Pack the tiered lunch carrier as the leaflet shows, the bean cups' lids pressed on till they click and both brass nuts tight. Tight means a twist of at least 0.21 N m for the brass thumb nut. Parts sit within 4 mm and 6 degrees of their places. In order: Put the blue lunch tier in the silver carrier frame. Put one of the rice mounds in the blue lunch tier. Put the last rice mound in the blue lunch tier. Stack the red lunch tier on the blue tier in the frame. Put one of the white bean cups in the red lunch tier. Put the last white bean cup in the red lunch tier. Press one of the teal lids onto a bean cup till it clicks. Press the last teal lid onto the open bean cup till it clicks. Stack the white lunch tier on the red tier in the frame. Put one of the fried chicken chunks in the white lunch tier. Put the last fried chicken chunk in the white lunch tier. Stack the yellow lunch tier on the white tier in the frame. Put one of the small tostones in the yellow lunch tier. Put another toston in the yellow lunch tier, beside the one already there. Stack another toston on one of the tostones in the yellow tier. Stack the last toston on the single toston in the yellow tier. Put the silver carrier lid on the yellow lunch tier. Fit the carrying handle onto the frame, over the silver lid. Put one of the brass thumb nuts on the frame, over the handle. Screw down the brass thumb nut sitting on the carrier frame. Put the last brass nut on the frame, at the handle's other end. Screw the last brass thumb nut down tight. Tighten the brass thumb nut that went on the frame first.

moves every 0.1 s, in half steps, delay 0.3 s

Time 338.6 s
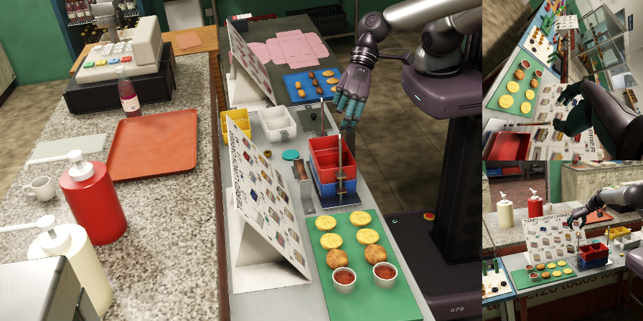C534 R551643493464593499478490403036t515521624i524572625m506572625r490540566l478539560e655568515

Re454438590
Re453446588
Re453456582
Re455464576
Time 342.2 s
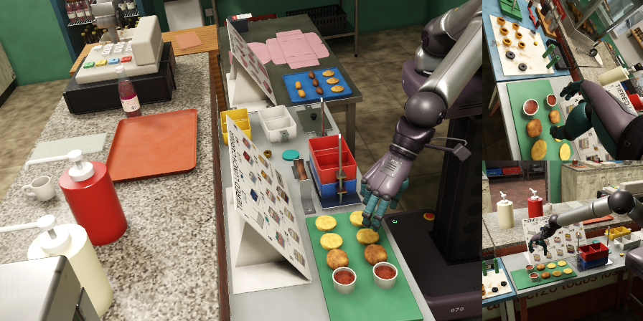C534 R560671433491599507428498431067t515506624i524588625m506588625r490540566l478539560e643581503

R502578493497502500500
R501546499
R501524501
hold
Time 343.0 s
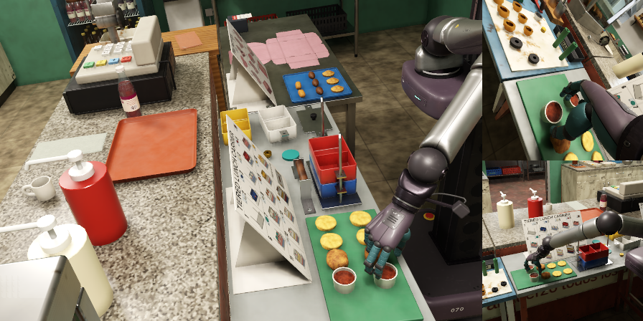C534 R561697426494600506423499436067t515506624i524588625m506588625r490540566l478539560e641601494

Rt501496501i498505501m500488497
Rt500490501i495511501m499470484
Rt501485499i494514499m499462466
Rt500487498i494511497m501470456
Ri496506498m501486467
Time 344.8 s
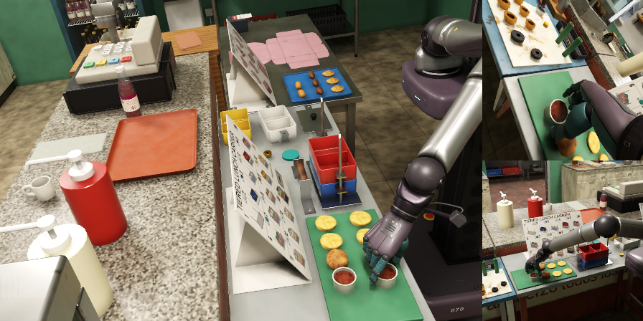C534 R560703426494600507423500436046t515506625i515591626m506544574r490540566l478539560e640605492

Rt500502500i500498500
Rt500503500i500496500
Rt500504500i500495500
hold
Rt500503500i500496500
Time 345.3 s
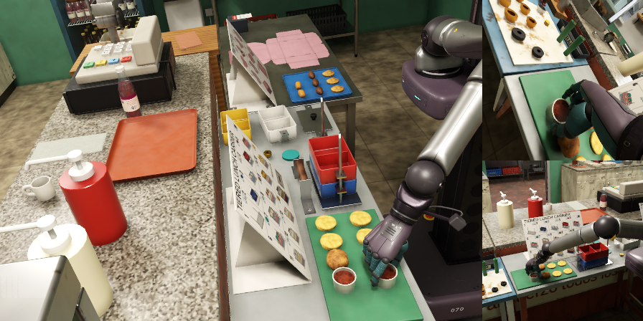C534 R560705426494600507423500436038t515512624i515586626m506544574r490540566l479539560e639606492

Rt500503500i500495500
Rt500503500i500495500
Rt499500500i500499500
Rt500506499i500494499m500500499r500500499l500500499
Rt501511498i501489498m500500497r500500497l500500497
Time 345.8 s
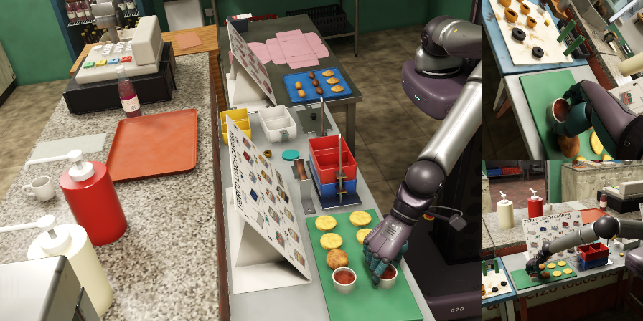C534 R561705426494600507423500436031t515516625i515579626m506544574r490540566l479539560e639606492

Rt501515498i501486498l501500497
Rt501514498m500500497r500500497
Rt501516498i501486498m500500497r500500497l501501497
Rt501515498i501485498m500500497r500500497
Rm500500497r500500497l500500498
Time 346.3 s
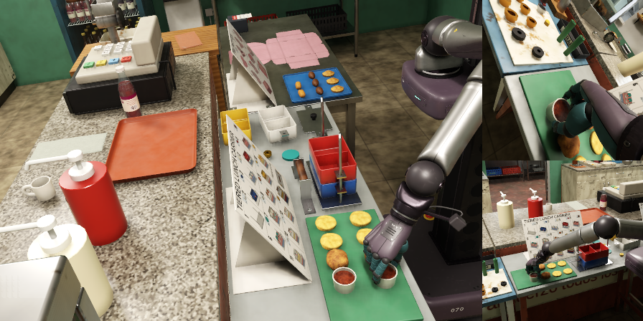C534 R561705426494600507423500436028t515517624i515577625m506544572r490540563l479539557e639606492

Rm500500497r500500497l500500498
hold
R500494503m500500497r500501498l500501498
R500482503
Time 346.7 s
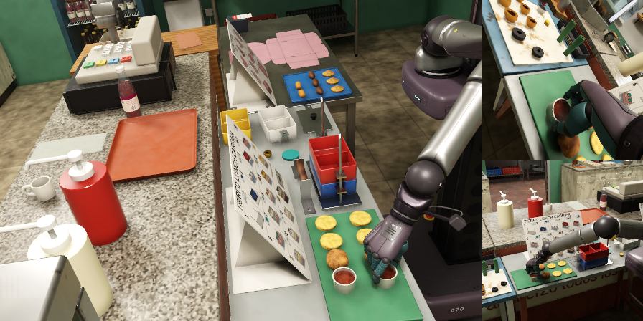C534 R561705426494600507423500436028t515517624i515577625m506544568r491540560l479539554e639606492

R501460504
R501428504m500501498r499501499l500501499
R501398510
R499376517e517426528
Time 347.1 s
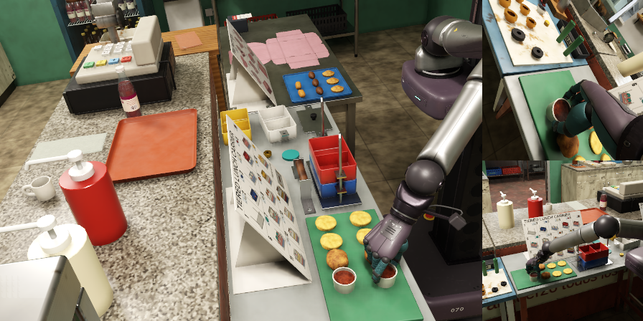C534 R560704426494600507423500436028t515517624i515577625m506544565r491541558l479540552e639606492

R497366527t500515497r500501499e517420533
R495366537e516416539
R493368549e515412546
R492374563e513410553
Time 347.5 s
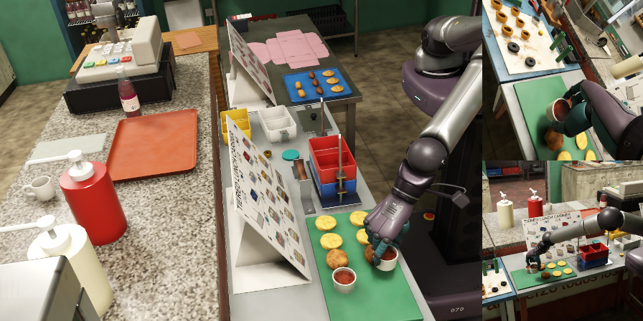C534 R560688427494600507423500436029t515517624i515577625m506545563r490541557l478541551e641597495

R489380577e511410560
R488392591e509410567
R487402603e506412573
R484414614e503416578
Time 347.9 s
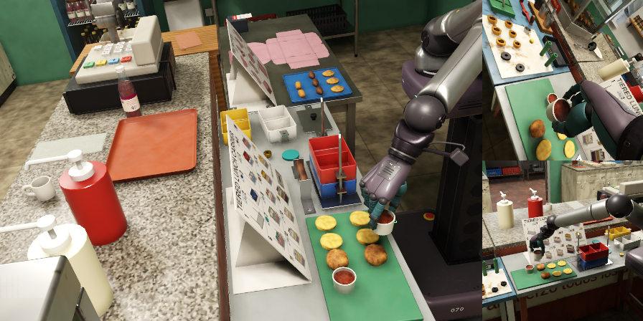C534 R559667435494600507423500436028t515517624i515577625m506545563r490542556l478541551e644582502

R484426620e499420582
R482438627e494424586
R483448631e491430589
R480458636e488434591
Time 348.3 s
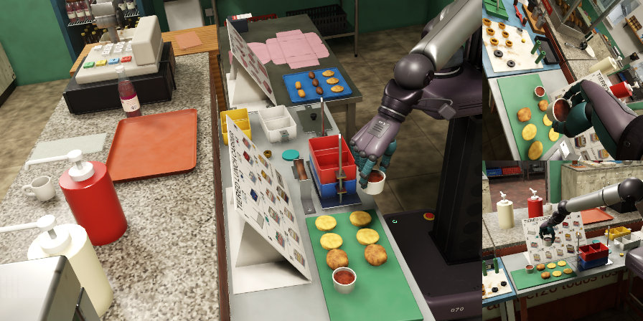C534 R557652451494600507423500436028t515517624i515577625m506545563r490542556l478541551e645567514

R481466638e485440594
R480474639e482446597
R481482641e481452598
R480488642e479458599
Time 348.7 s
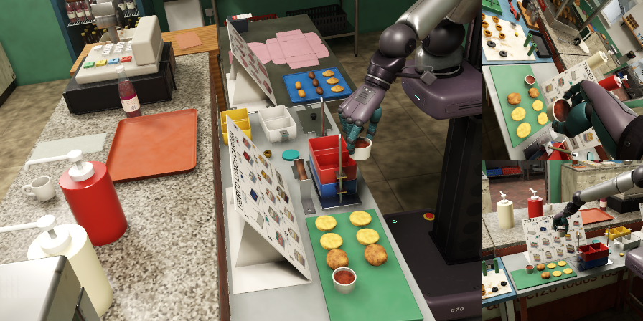C534 R553644472494600507423500436028t515517624i515577625m506545563r490542556l478541551e644555529

R483494642e478464601
R481498641e476470599
R483506639e475476595
R480518639e474482585
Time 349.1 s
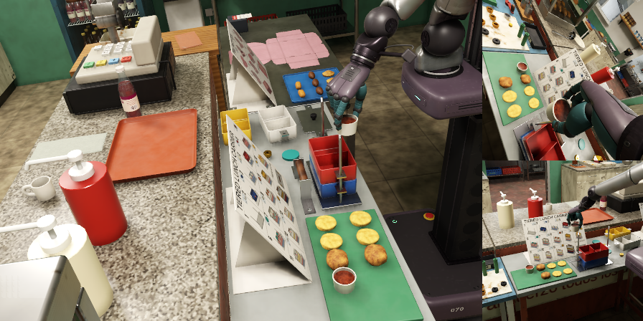C534 R550641494494600507423500436028t515517624i515577625m506545563r490542556l478541551e640546545

R482534635e473488562
R483554625e469496531
R487574606e458502495
R490592579e441510467
